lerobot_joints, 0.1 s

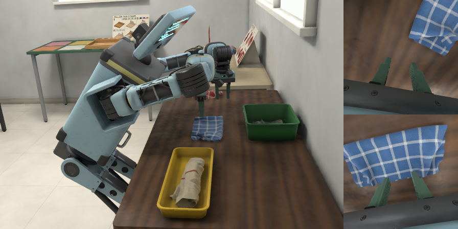R joints 146 21 -95 116 108 -84 93, 399 -35 87, 0 1 -100, 0 -100 -1, 46. L joints 129 38 -78 107 97 -103 -10, 493 160 93, 0 0 -100, -99 -16 0, 40. Torso joints 271. Base. Camera 474 -1522 645, -13 93 -35, 99 12 -6
{"right_j1.pos": 145.7, "right_j2.pos": 21.0, "right_j3.pos": -94.7, "right_j4.pos": 116.3, "right_j5.pos": 108.0, "right_j6.pos": -83.9, "right_j7.pos": 93.4, "right_grip.pos": 41, "left_j1.pos": 128.9, "left_j2.pos": 37.6, "left_j3.pos": -78.1, "left_j4.pos": 107.5, "left_j5.pos": 97.0, "left_j6.pos": -102.7, "left_j7.pos": -10.1, "left_grip.pos": 37, "t1.pos": 271.3, "forward.pos": 0.0, "left.pos": 0.0, "turn_left.pos": 0.0}

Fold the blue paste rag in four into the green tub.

{"right_j1.pos": 146.0, "right_j2.pos": 20.0, "right_j3.pos": -95.1, "right_j4.pos": 116.6, "right_j5.pos": 108.2, "right_j6.pos": -83.0, "right_j7.pos": 94.5, "right_grip.pos": 41, "left_j1.pos": 128.5, "left_j2.pos": 37.6, "left_j3.pos": -77.8, "left_j4.pos": 107.3, "left_j5.pos": 97.2, "left_j6.pos": -103.1, "left_j7.pos": -19.2, "left_grip.pos": 37, "t1.pos": 272.1, "forward.pos": 0.0, "left.pos": 0.0, "turn_left.pos": 0.0}
